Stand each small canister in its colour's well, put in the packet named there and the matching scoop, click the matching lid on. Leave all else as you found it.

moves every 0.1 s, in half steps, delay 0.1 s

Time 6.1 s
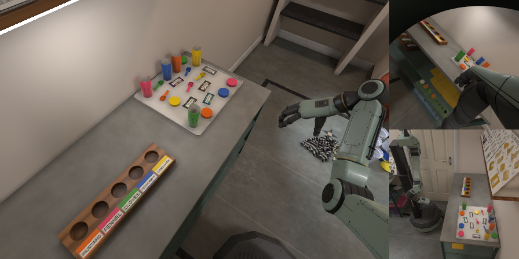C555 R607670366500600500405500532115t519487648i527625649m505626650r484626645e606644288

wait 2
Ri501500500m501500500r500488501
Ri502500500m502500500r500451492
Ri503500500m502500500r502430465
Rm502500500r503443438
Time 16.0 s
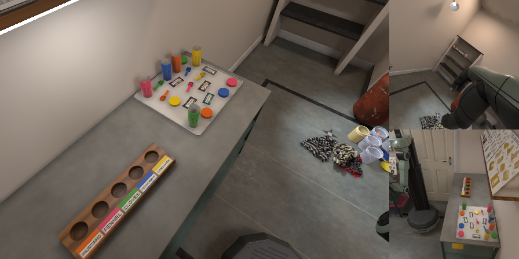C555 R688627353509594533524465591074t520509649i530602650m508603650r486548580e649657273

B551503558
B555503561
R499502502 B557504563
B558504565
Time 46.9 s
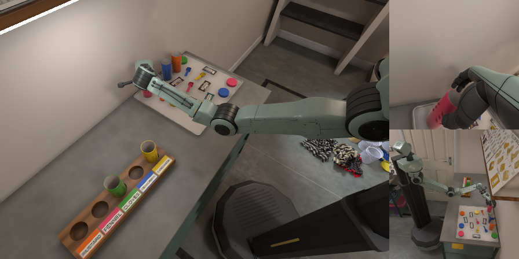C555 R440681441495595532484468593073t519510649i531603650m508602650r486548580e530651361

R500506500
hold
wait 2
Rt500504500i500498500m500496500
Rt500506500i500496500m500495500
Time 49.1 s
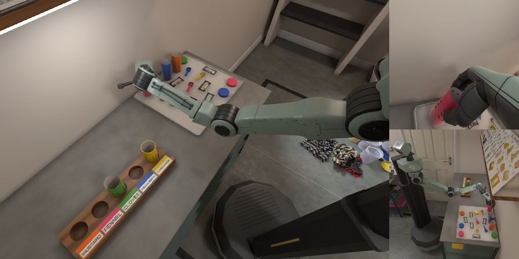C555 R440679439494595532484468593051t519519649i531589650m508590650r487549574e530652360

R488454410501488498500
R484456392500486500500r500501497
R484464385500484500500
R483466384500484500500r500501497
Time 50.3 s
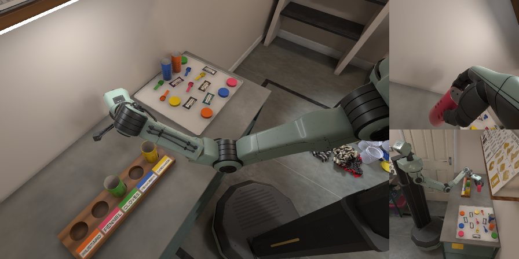C555 R429656366484594529453467582051t519519649i531589650m508590650r486551568e529659328

R484472382498484499500
R482472381498484499500
R482476381499484502500
R482480381499484502500
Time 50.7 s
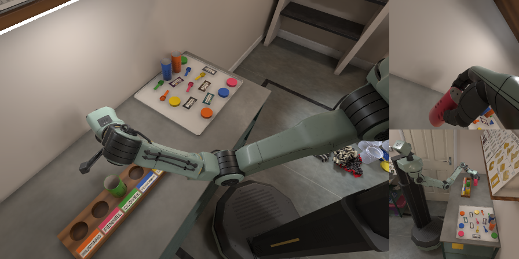C555 R425650339480594527444467576051t519519649i531589650m508590650r486551568e527656316

R483482379498484499500
R483486379498484499500
R484494385500484500500
R485508391500484500500
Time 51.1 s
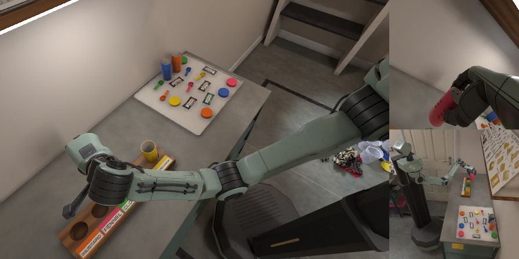C555 R421647312478594524435467568051t519519649i531589650m508590650r486551568e526651303

R486526406499486502500
R490550431497488500500
R493570458497488500500
R498586479499486502500
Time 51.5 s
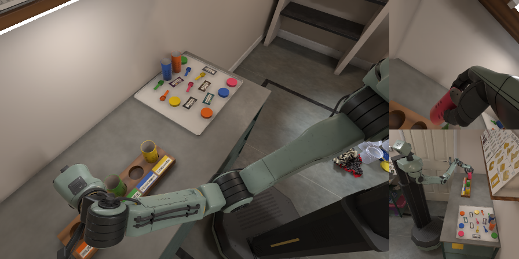C555 R418655294476595522428467562050t520520649i531588650m508590649r486551568e527649295

R500580493499490502500t500515498m501493499r500501500
R500556500499494502500
R500528503
R502510501
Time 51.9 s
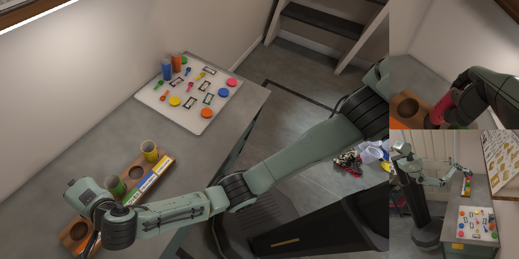C555 R418670292474594520425467557050t519520649i531588650m509590650r486551568e533657296

hold
hold
R499504502496500492500
R497510500492500484500
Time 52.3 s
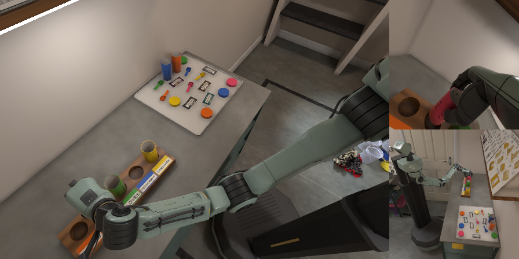C555 R418670292474595519424468557050t519520649i531588650m509590650r486552568e533658297

R497516500492500487500
R498522499494500491500
R500532500
R502534501
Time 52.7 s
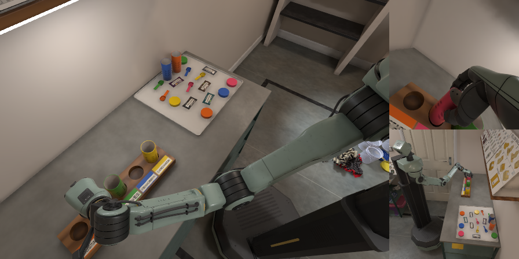C555 R418675291483597515422478558050t519520649i531588650m509590650r486552568e530654297

R502528501
R500516500
R500506500
hold
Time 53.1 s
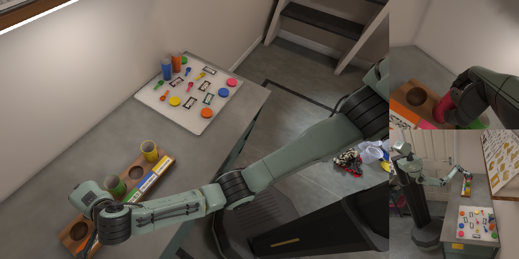C555 R418680292483597515422478558050t519520649i531588650m509590650r486552568e531656298

hold
R500504500t501512499i499495499m500494499
Rt500504500i500498500m500498500
Rt500499500i500501500m500501500
hold
Rt500499500i500501500
Rt500499500i500501500m500501500
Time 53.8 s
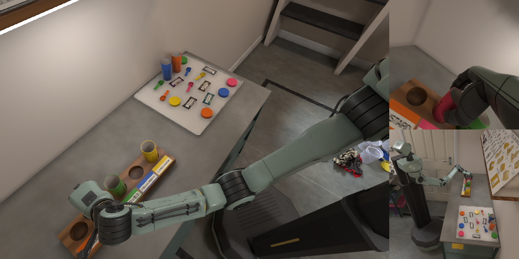C555 R418680292483597515422478558053t519518649i531590650m509592650r486552568e531656298

Rt500497500i500503500m500503500
Rt500494500i500508500m500507500r500499503
Rt501495500r500498507
Rt501498500r500497508
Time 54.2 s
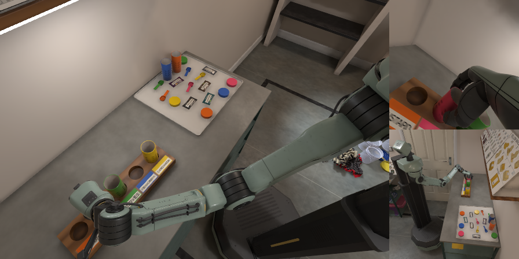C555 R418680292483597515422478558060t518515649i531593650m509595650r486551568e531656298

Rr500498507
Rt500501500r500499505
Rr500500503
Rm499500500
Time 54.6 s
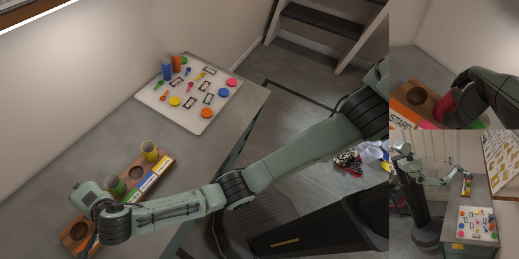C555 R418680292483597515422478558066t519513649i531598650m509599650r487548577e531656298

hold
hold
R500478500t500497500i500504500m500503500
R502454504t500496500i500505500m500504500
R504432515500504500500
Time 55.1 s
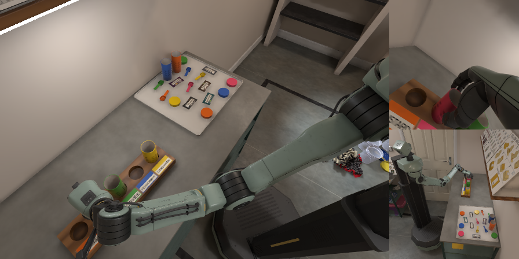C555 R418677292483597515422477558069t519512649i531600650m508600650r486548579e531655298

R508424533500508500500
R515432565500512500500
R522450595503516500500
R527468616503520500500
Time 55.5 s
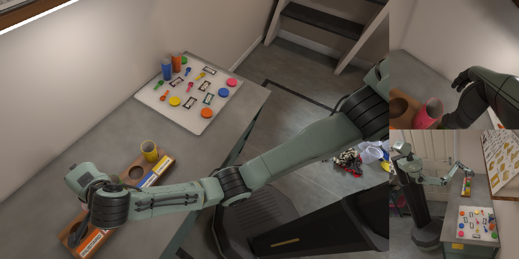C555 R420662302483597516426477564073t519510649i531603650m508603650r486548579e528653300

R530480623502520501500
R532490627502520501500
R531494628502522501500
R531496628503522500500
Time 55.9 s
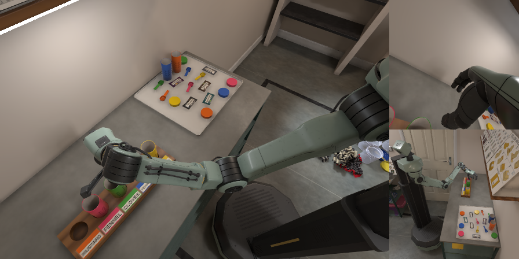C555 R427658330485597519437476574073t519510649i531603650m508603650r486548579e529657311

R531498628503520500500
R531500628503520500500
R532502627503520500500
R530502625503520502500
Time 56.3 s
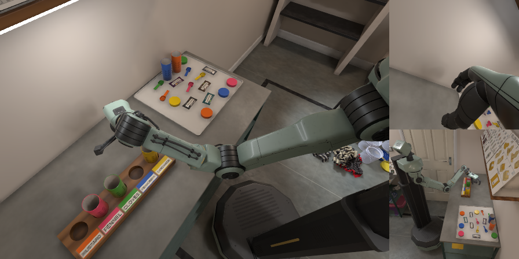C555 R434658359488597522450475583073t519510649i531603650m508603650r486548579e530660323

R529502627503520502500
R531502628503522500500
R532504627503522500500
R530504625503520502500
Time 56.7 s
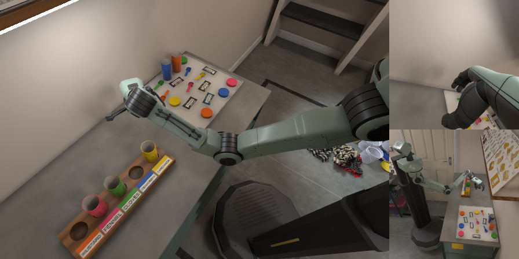C555 R441658387491596525464473589073t519510649i531603650m508603650r486548579e531661336

R530504625503520502500
R529502627504520501500
R531504628504520501500
R532506627502520501500
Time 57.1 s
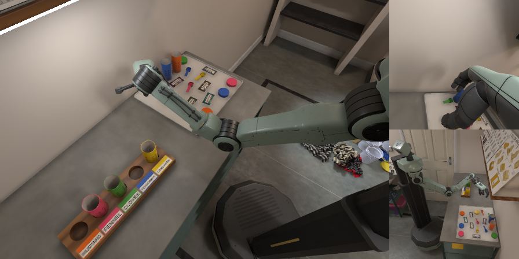C555 R447659412494596528476472593073t519510649i531603650m508603650r486548579e532659349

R530504625502520501500
R530504625504520501500
R529506627504520501500
R529508624504520501500
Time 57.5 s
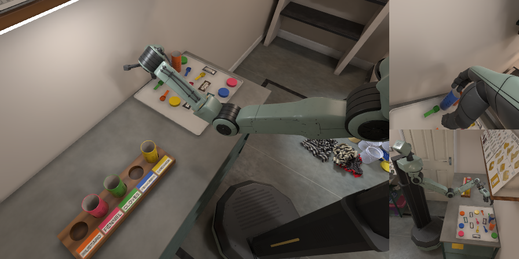C555 R455661444499595530493470595073t519510649i531603650m508603650r486548579e532653362

R528510622503518502500
R524516604503516502500
R519520580504512501500
R510522547503506500500
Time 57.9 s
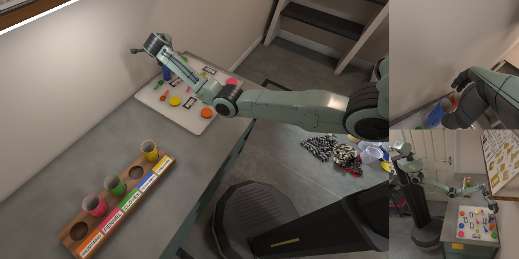C555 R461664469503595531506469595073t519510649i531603650m508603650r486548579e532643376

R503520520502504501500
R499512504
hold
hold
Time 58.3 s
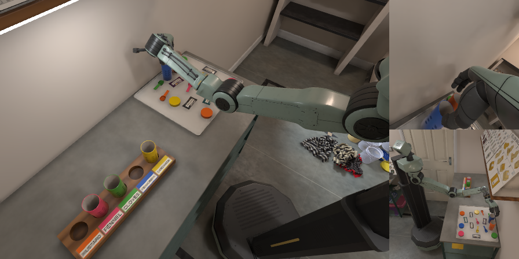C555 R462667474504595532508468594073t519510649i531603650m508603650r486548579e532639379

hold
hold
R502504501496490499500
R503508502490482500500
R509514504484474501500
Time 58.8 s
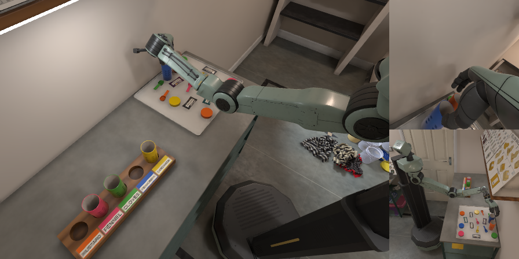C555 R462668474503595531505469595073t519510649i531603650m508603650r486548579e533640379

R511522505480468500500
R508532503483474500500
R505540504490484500500
R502542501
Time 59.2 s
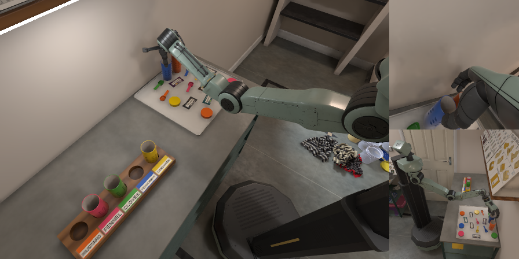C555 R464673474498598519486481597073t519510649i531603650m508603650r486548579e538645383

R500538500499498502500
R501526498
R503516500
R500506500
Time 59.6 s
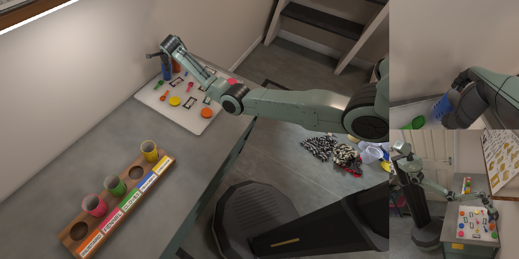C555 R464681474497599517483483597073t519510649i531603650m508603650r486548579e540648382

hold
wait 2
Rt500504500i500497500m500496500
Rt500505500i500496500m500495500
Rt500505500i500496500m500495500
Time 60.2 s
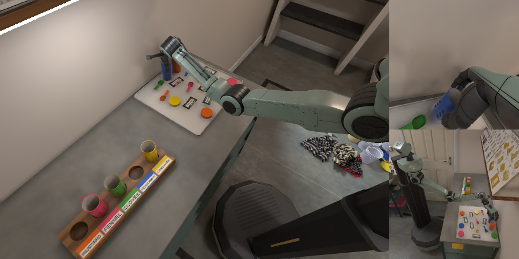C555 R464682474497599517483483597072t519511649i531602650m508602650r486548579e540648382

Rt500504500i500495500m500495500
Rt500504500i500495500m500494500
Ri500495500m500494500
Rt500504500i500495500m500494500
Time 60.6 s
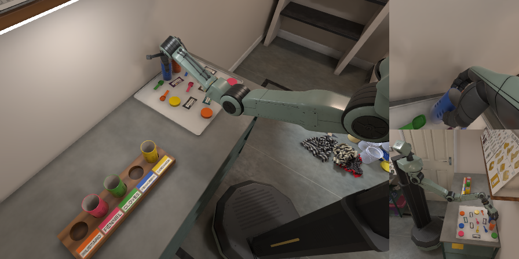C555 R464682474497599517483483597059t519517649i531596650m508595650r486548579e540648382

Rt500504500i500495500m500494500
Rt500499500i500494500m500498500
Ri500494500
Rt500503500i500499500m500497499
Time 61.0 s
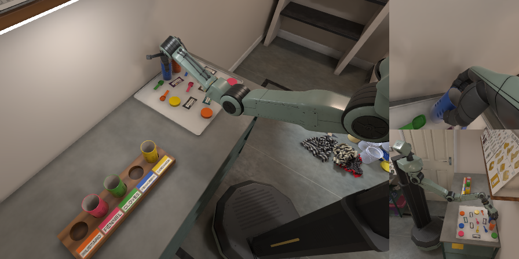C555 R464682474497599517483483597052t520518649i531590650m508589651r486548579e540648382

Rt501511499i499498499m500495498r500500498
Rt501517498i499496499m500493498r500500496
Rt501518498i499493499m500492498
R500488500t501517497i500492499m500491498r500500496
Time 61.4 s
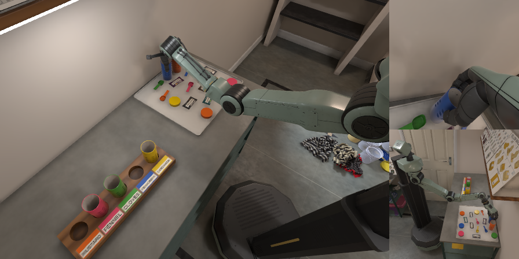C555 R464682474497599517483483597050t520519649i531589650m508588650r486548577e540648382

R500468497r500500497
R498440489r500500497
R496414472r500501497
R493402448
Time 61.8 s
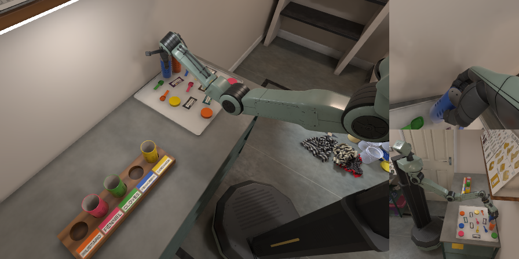C555 R464675473497599517483483597049t520519649i531588650m508588650r487548573e540647382

R492406425r500501497
R488416407498498499500
R487426399500494497500t500517498r500501498
R485438391500488497500
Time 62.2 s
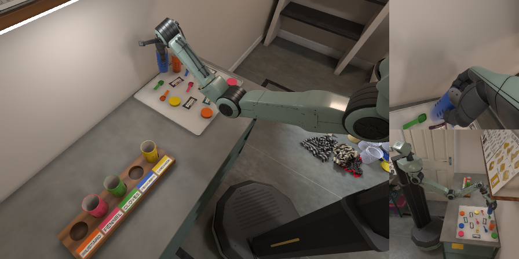C555 R462654458496598517482482597049t520519649i531588650m508588650r486550569e535646377

R486450383497480498500r500502499
R485460381497476498500
R485468378498476499500
R484476375498474499500
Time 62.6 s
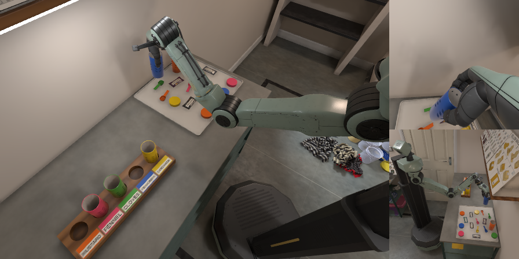C555 R458642433494598517469482593049t520519649i531588650m508588650r486552568e531649367

R484480372498474499500
R484482372498474499500
R484486372498474499500
R483490374498474496500
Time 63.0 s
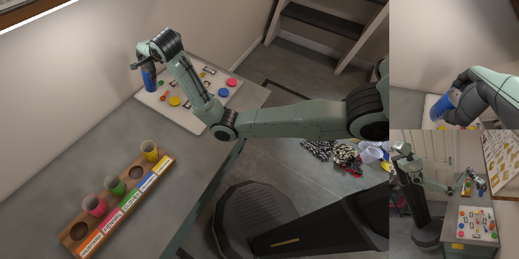C555 R455637405491598516452482586049t520519649i531588650m508588650r486552568e529654355

R484496372498474496500
R484500372498474499500
R484504372498474499500
R484510375498476499500
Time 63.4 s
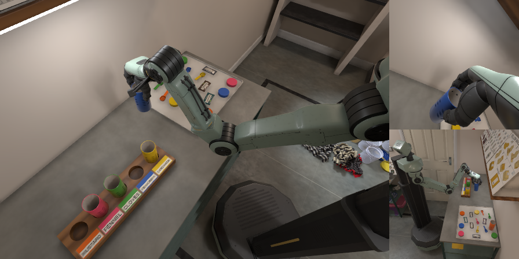C555 R451636377489598514436483574049t520519649i531588650m508588650r486552568e527656341

R484520375498476499500
R485536378498478499500
R484548385497486500500
R488562397499492502500
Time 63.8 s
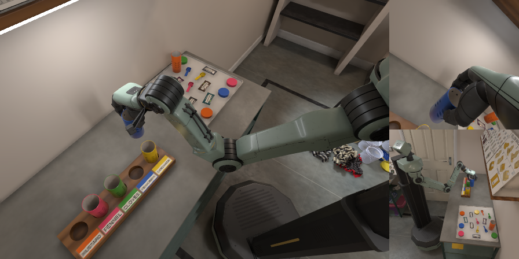C555 R447640349488599511423483562049t520519649i531588650m508588650r486552568e529660327

R490576411
R491586434
R494588461
R498578482
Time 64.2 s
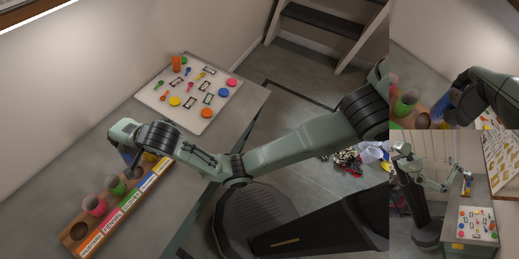C555 R445657329487598511421483559049t520519649i531588650m508588650r486552568e537668317

R501554496
R501530498
hold
hold
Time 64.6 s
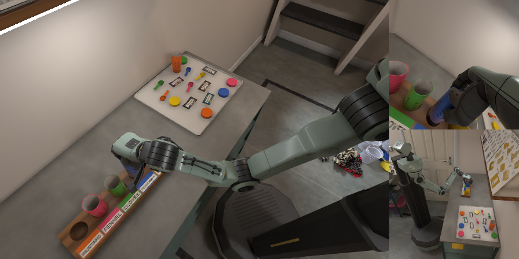C555 R445669327487599511421483559049t520519649i531588650m508588650r486552568e544674317

hold
hold
hold
R499506502
R499516502
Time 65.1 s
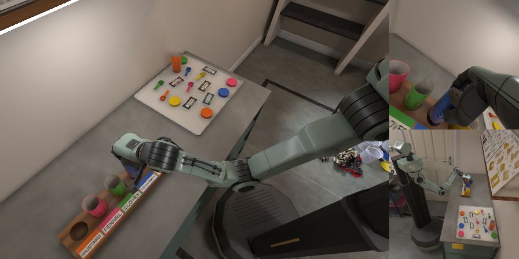C555 R445670327486599511421483559049t520519649i531588650m508588650r486552568e544674317

R499524502
R499528502
R500532500
R500534500
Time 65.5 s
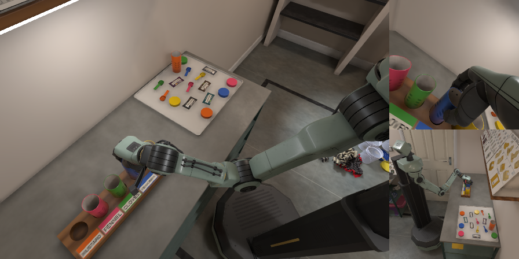C555 R444675327487599510421483559049t520519649i531588650m508588650r486552568e546675317

R500524500
R500514500
hold
Rt502517497i499492498
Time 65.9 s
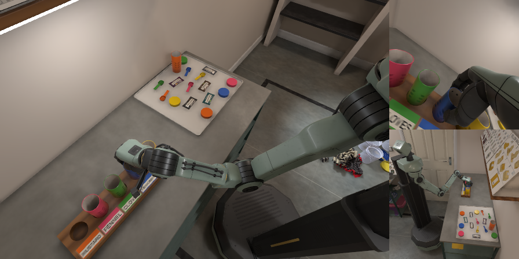C555 R444680327486599510421483559049t519519649i531588650m508588650r486552568e548677318

hold
R500504500
Rt501513498i499494499m500494498
Rt500504500i500498500m500498500
Rt500499500i500501500m500501500
hold
Ri500501500m500501500
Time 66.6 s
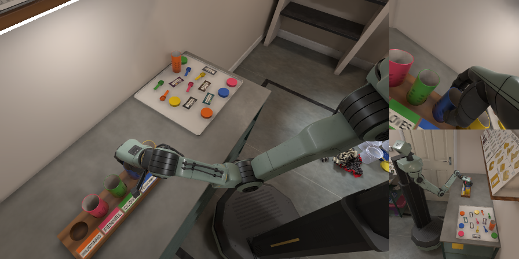C555 R444680327486599510421483559052t519518649i531589650m508589650r486552568e548677318

Rt500499500i500501500
Rt500497500i500503500m500503500
Rt500494500i500507500m500509500r500499503
Ri500507500r500499506
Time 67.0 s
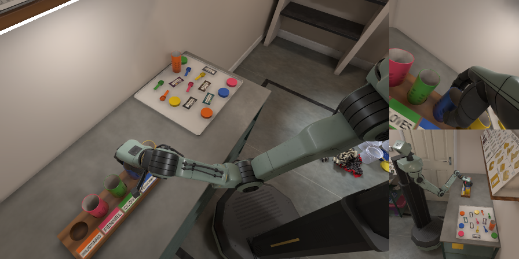C555 R444680327486599511421483559057t519516649i531592650m508592650r486552568e549677318

Rt500499500r500499506
Rm500501500r500499506
Rr500498505
Rr500498505
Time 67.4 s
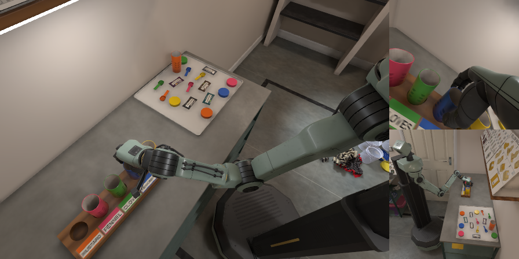C555 R444680327486599511421483559066t519513649i531598650m508599650r487550576e549677318

hold
hold
R502480501t500497500i499504500m500503500
R502458504t500496500i499505500m500504500
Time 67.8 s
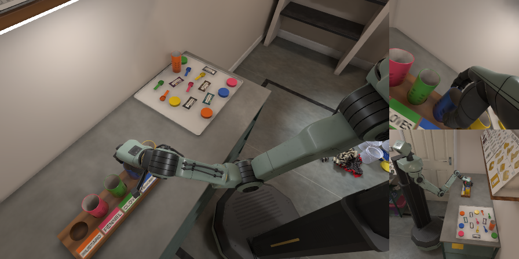C555 R444680327487599511421483559066t519513649i531598650m508598650r487548580e549677318

R503438517500502500500
R506428536498506499500i500502500
R512434568498512499500
R518446594500514500500
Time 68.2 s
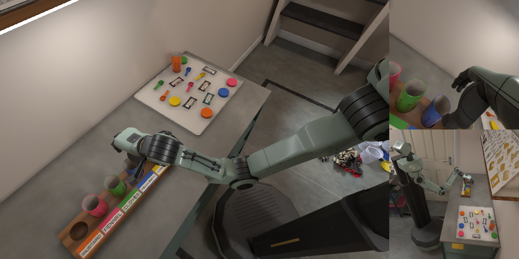C555 R445666333487599510423483562073t519510649i530603650m508602650r487548580e543673319

R522458610500514500500
R523468615501516498500
R522478620501516498500
R522484620500516500500
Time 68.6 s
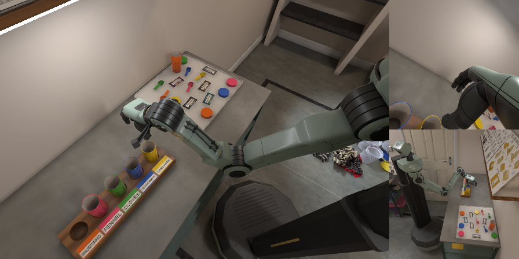C555 R450657358488599512431483570074t519510649i530603650m508602650r487548580e539670329

R522490620500516500500
R524494621503516500500
R524496621503516500500
R524496621500516500500
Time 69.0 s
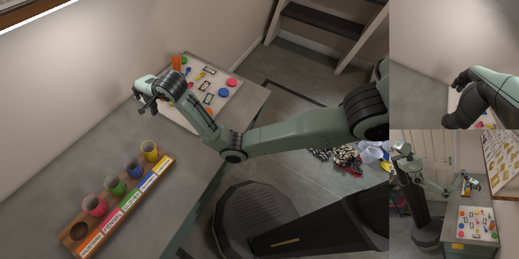C555 R455656385490599513440484578074t519510649i530603650m508602650r487548580e538668342

R524498621500518500500
R522500620502516501500
R523502618502516501500
R525502619502516501500
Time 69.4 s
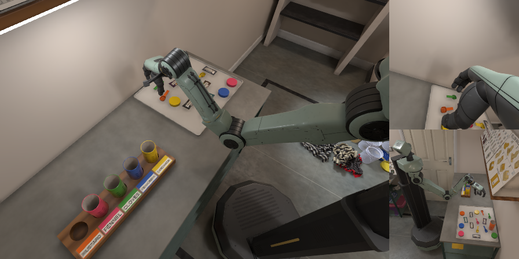C555 R461655412492599514450484585074t519510649i530603650m508602650r487548580e539665355

R524504621502516501500
R522506620502516501500
R522508620502516501500
R522510620502516501500
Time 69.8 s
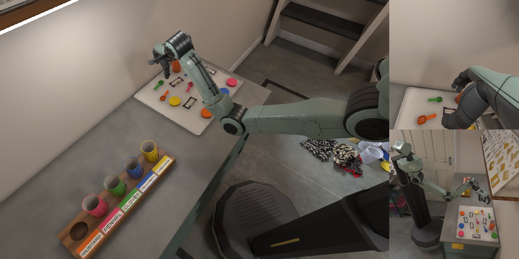C555 R466657439494599514461485591074t519510649i530603650m508602650r487548580e541660368

R523514618502516501500
R523518618502516501500
R522524617503516502500
R521528614504516501500
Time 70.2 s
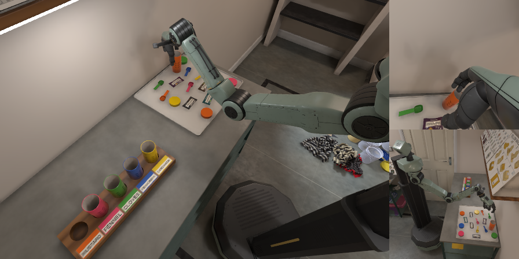C555 R471660465496599514472485595074t519510649i530603650m508602650r487548580e543653380

R518530604503514500500
R515528592502512501500
R512522565503508502500
R507512537503504502500
